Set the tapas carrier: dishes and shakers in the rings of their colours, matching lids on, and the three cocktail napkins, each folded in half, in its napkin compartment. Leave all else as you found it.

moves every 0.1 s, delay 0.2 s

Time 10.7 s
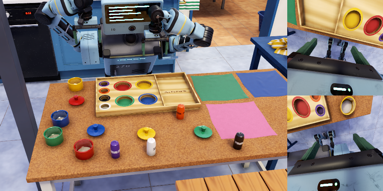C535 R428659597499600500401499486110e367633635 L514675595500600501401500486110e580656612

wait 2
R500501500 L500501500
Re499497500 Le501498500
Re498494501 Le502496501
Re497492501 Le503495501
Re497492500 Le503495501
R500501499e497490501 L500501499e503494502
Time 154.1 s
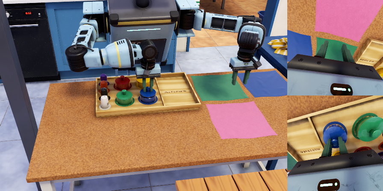C535 R503697539500600500401500488021e428648531 L612685537500600500401500487044e639640609

R500504500
R500504500
R500504500
R500505500
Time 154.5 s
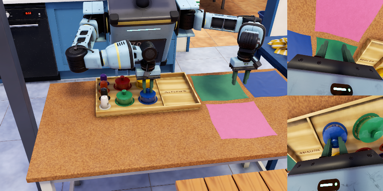C535 R503698539500600500401500488021e428648531 L612685537500600500401500487044e639640609

hold
R500500500
hold
hold
hold
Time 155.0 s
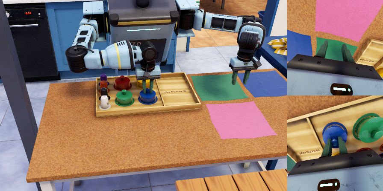C535 R503698539500600500401500488021e428648531 L612685537500600500401500487044e639641609

hold
hold
R500500500500500500521
hold
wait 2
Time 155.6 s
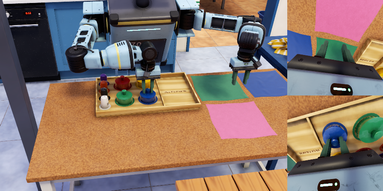C535 R503698539500600500401500488041e428648531 L612685537500600500401500487044e639640609

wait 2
R500496500
R500491500
R500484500
R498478498
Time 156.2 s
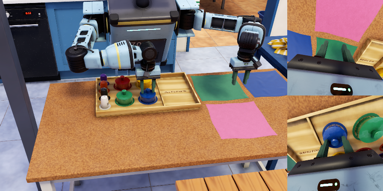C535 R503697539500600500401500488042e428647531 L612685537500600500401500487044e639640609

R493473488500502500500
R487474478500505500500
R482484470500507501500
R478495464500508501500
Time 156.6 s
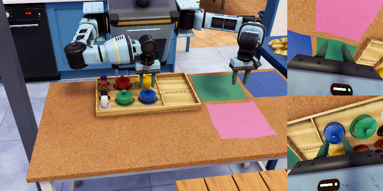C535 R501687535501600500401501490042e425642531 L612685537500600500401500487044e639640609

R477501462500508500500
R477502462500508500500
R478502463500508500500
R478502462500508500500
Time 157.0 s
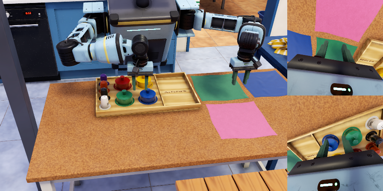C535 R492685520500600500400500502042e417641532 L612685537500600500401500487044e639640609

R478503462499508500500
R477503462499508500500
R477502462500508500500
R478502462500508500500
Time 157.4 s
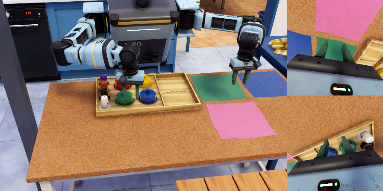C535 R482686503500600500401500514042e412641533 L612685537500600500401500487044e639640609

R478502463499508500500
R479502464499508500497
R482502469499507500500
R486502476500505501500
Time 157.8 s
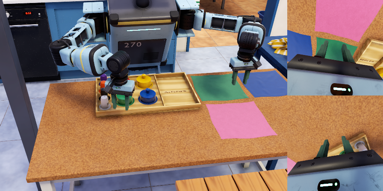C535 R471687487500600500404500526041e412641533 L612685537500600500401500487044e639640609

R490501483500504501500
R494500490
R497500496
hold
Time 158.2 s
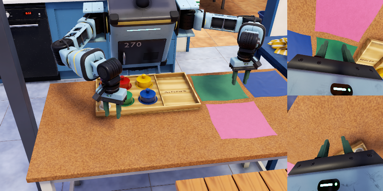C535 R465688477500600501406500534039e414640533 L612685537500600500401500487044e639640609

hold
hold
L499500500
L498500499 B500501501
L497500499 B501502502
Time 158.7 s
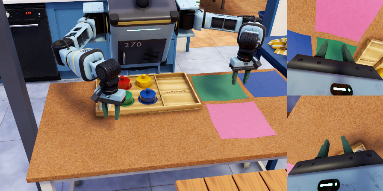C535 R465688477500600500406500533039e414640533 L612685537500600500401500487044e639640609

L496500498500501500500 B501503503
L494500497 B501504504
L491500497500501500500 B502504505
L490500497500501500500 B502505505
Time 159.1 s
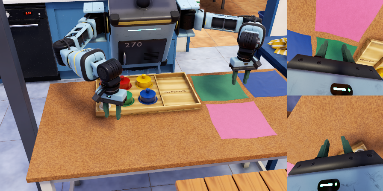C535 R468688476500600500405500533039e416640532 L612685537500600500401500487044e640641608

L489500496500501500500 B502506506
L488500496500501500500 B503507507
L486500496500502500500 B503508509
L484501494 B503509509
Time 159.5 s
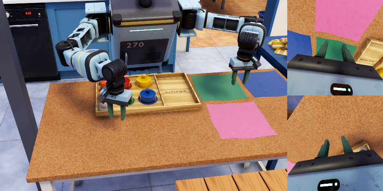C535 R472688475500600500405500531039e421640530 L611685537500600500401500487044e642641607

L483500494500502500500 B503510510
L482500494500502500500 B504510510
L481500494500502500500 B504511511
L480500493500503500500 B504512512
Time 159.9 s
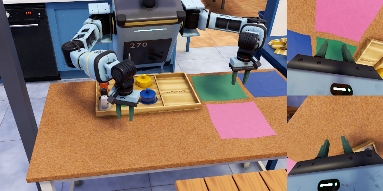C535 R483687474500600500404500528039e429640527 L611685537500600501401500487044e645642605

L479500493 B505512513
L478500492500502501500e494498485 B505513513
L476500491500503501500 B505513514
L475500492500503500500 B505514515
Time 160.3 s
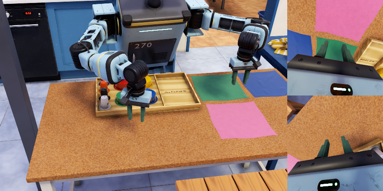C535 R493687473500600500403500525039e439640523 L612685537500600501401500487044e650642603

L475500492500503500500 B505514515
L474500491500503500500 B505515515
L473500491500503500500 B505515515
L473500491500503500500 B505516516
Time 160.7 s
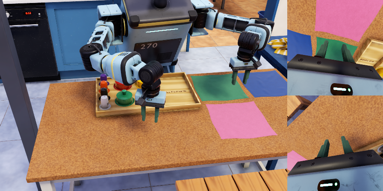C535 R507687471500600500402500520039e451641520 L612685537500600501401500487044e654642601

L473500491500503500500 B506516516
L473500491500503500500 B506516516
L472500491500503500500e488497481 B506515516
L471500491499504500500 B506516517
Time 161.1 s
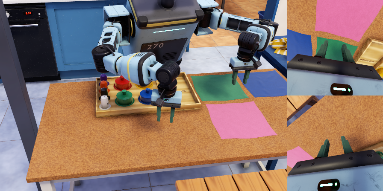C535 R523687471500600500401500516039e464641516 L612685538500600501401500487044e658643598

R500500500 L471500491499504500500 B505516517
L472501491500503501500 B505516516
L472500491500503501500 B506516516
L472500490500503500500 B506516516
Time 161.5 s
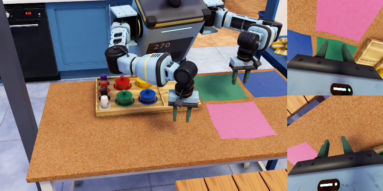C535 R539688471499600500401499510039e478640514 L612685538500600500401500487044e662642596

L473500490500503500500 B506515516
L473499491500503500500 B505515516
L474500492500503500500 B505515516
L474500492500503500500e485496483 B505515515
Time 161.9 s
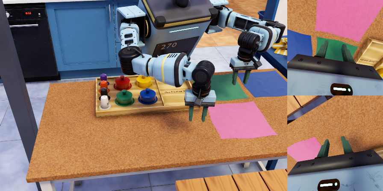C535 R556688472500600500400500505039e492640512 L612685538500600500401500486044e664643594

L475500492500503500500 B505514515
L476500492500503500500 B505514514
L476500492500503500500 B505513514
L478500492500503500500 B505513513
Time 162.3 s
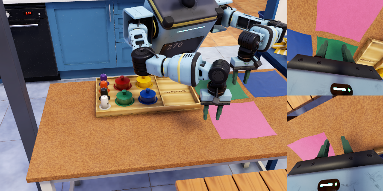C535 R569688474499600500400499501039e504640510 L612685538500600501401500486044e666642593

L479500493 B505512512
L480500493500502501500 B504512512
L481500493500502501500 B504511511
L482500494499502500500 B503510510
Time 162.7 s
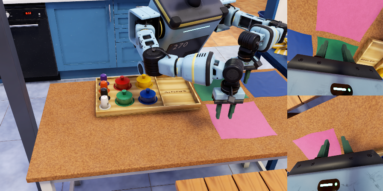C535 R583688476500600500400500496039e515640510 L613685538500600501401500486044e667642592

L483500495499502500500 B503509510
L484500495500502500500 B503509509
L486500495500502500500 B503508508
L489500496 B503507507
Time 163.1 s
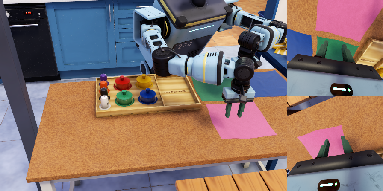C535 R591687478500600500400500494039e523640510 L613685539499600500401499486044e667642592

L489499496500501500500 B503506507
L490500496500501500500 B502505506
L492500497500501500500 B501504505
L494500498 B501504503
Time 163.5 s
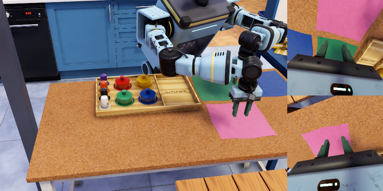C535 R598688480500600500400500491039e529640509 L613685538500600500401500486044e667642592

L495500499e497496498 B501503502
B501502502
L499500499
L499500500500501500500
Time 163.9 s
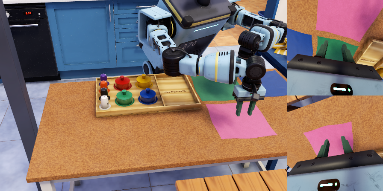C535 R601687480500600500400500490039e531640510 L613685539500600500401500486044e668641592

hold
L500500500
hold
hold
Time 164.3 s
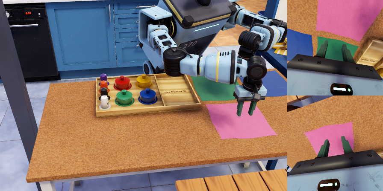C535 R601688480500600500400500490039e531640510 L613685539500600500401500487044e668641592

hold
R501502500 L499502499
R504506500 L498505498
R507512500 L497510496500501500500
R510517500500501500500 L495515495500502500497
R513522500 L493520493500502500500
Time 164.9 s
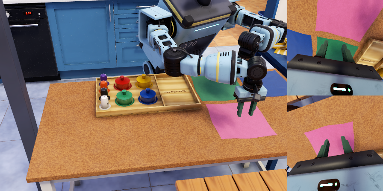C535 R602689480500600500400500490039e533642510 L612687538500600500401500487044e667642592

R515527500500501500500 L491524491500502500500
R513531499500501499500 L491526491500503500500
R510531500500501499500 L492527491499503500500
R506527500 L494528493
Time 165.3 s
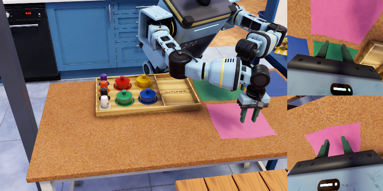C535 R608700480499600500400499492039e539647512 L609696535500600501401500490041e662647589

R503522500 L495528496500501500500
R501515500 L498523498
R500509500 L499519499e498506500
L500513499
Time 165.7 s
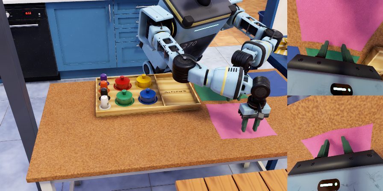C535 R610711480500600500400500493039e542651513 L607708532500600501400500493041e659654589

L500507500
L500503500
L500501500
hold
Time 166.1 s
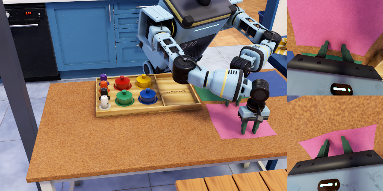C535 R610713480500600500400500493039e542652514 L607713532500600500400500493041e659655589

hold
R500501500 L500500500
R500502500 L500502500
R500504500 L500503500
R500504500 L500503500
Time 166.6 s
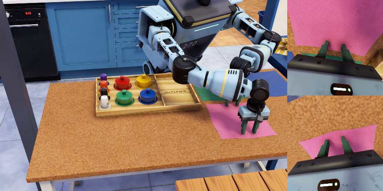C535 R610713480500600500400500493039e542652514 L607713532500600500400500493041e659655589

R500503500 L500503500
R500503500 L500503500
R500503500 L500504500500500500497
R500504500 L500504500500500500496
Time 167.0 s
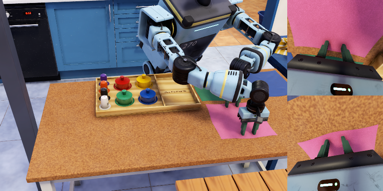C535 R610714480500600500400500493039e542653514 L607714532500600500400500493041e659655589

L500504500500500500509
hold
R500504500500500500496 L500503500500500500496
hold
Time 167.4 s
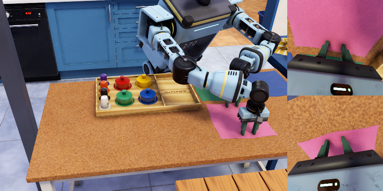C535 R610714480500600500400500493039e542653514 L606714532500600500400500493038e659655589

hold
L501503500500500500497
hold
hold
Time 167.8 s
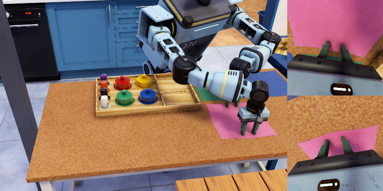C535 R610714480500600500400500493037e542653514 L606714532500600500400500493033e659655589

hold
R500503500
R500503500500500500494 L501504500500500500497
hold
R500504500
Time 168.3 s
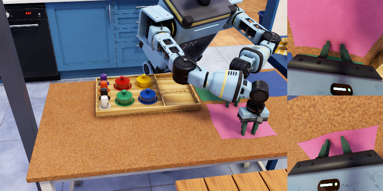C535 R610714480500600499400500493030e542653514 L606714532500600500400500493031e659655589

L501503500
R500504500501500500495 L501503500500500500494
hold
hold
L500504500
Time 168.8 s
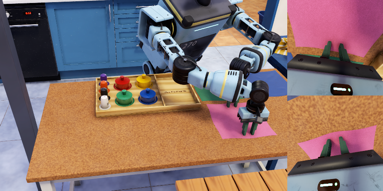C535 R610714480500600500400500493026e542653514 L607714532500600500400500493025e659656589

R501503500500500500494 L500504500501500500495
L500503500
R500504500 L501503500500500500500
L501503500500500500497
hold
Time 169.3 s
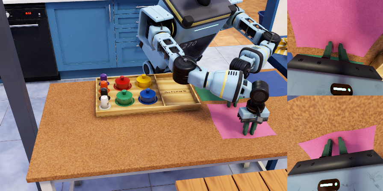C535 R610714480500600500400500493020e542653514 L606714532500600500400500493021e659656589

L500504500
R500504500500500500495 L500504500500500500497
L500503500500500500496
R500504500501500500497
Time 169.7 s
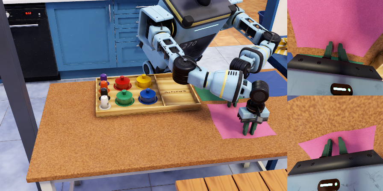C535 R610714480500600500400500493019e542653514 L606714532500600500400500493016e659656589

hold
R499504500500500500497 L501504500500500500495
hold
R499504500500500501497
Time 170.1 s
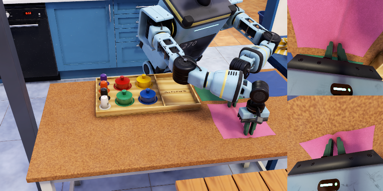C535 R610714480500600500400500493011e542653514 L606714532500600500400500493011e659656589

L501503500
R499504499501500500497 L501503500500500500497
L500503500500500500497
R499504499500500500505 L500504500500500500497
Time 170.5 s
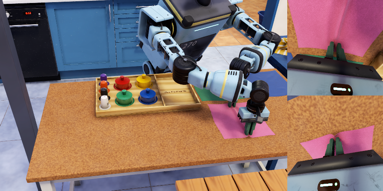C535 R610714480500600500400500492002e542653514 L607714532500600500400500493007e659656589

hold
R499504499500500501497 L501503500501499500497
hold
L500504500
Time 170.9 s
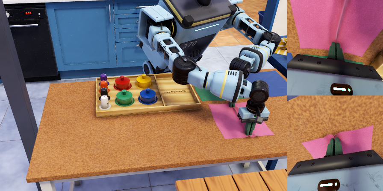C535 R610714480501600500400501492003e542653514 L606714532500600499400500493002e659656589

L500504500500500500504
hold
R499504499500500500504 L500503500
hold
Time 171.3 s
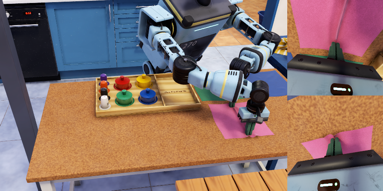C535 R610714480500600500400500492002e542653514 L606714532500600500400500493002e659656589

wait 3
R499503499 L500501500
R499500499 L500499500
R499495499 L500494500
R499489500 L500488500
